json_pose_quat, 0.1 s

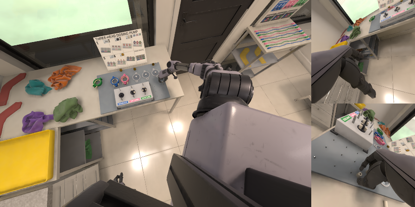R 288 -571 834, 0 0 -100, 91 41 0, 11, tips 15 28 124, 22 65 126, 5 43 74, -11 40 66, -27 38 59. L 250 240 1022, 0 0 -100, -94 34 0, 96, tips 15 12 123, 26 -105 124, 5 -106 125, -16 -106 122, -40 -102 103. Base. Camera 177 -49 1732, 10 -30 -95, -94 -33 0
{"right": {"position": [0.288, -0.571, 0.834], "rotation": [0.001, 0.543, 0.840, 0.002], "gripper": 0.011, "thumb": [0.015, 0.028, 0.124], "index": [0.022, 0.065, 0.126], "middle": [0.005, 0.043, 0.074], "ring": [-0.011, 0.040, 0.066], "little": [-0.027, 0.038, 0.059]}, "left": {"position": [0.250, 0.240, 1.022], "rotation": [0.000, -0.574, 0.819, 0.002], "gripper": 0.096, "thumb": [0.015, 0.012, 0.123], "index": [0.026, -0.105, 0.124], "middle": [0.005, -0.106, 0.125], "ring": [-0.016, -0.106, 0.122], "little": [-0.040, -0.102, 0.103]}, "base": [0.000, 0.000, 0.000]}

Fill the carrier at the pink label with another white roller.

{"right": {"position": [0.288, -0.571, 0.829], "rotation": [0.000, 0.543, 0.840, 0.001], "gripper": 0.005, "thumb": [0.015, 0.032, 0.124], "index": [0.021, 0.060, 0.126], "middle": [0.005, 0.043, 0.075], "ring": [-0.012, 0.040, 0.066]}}
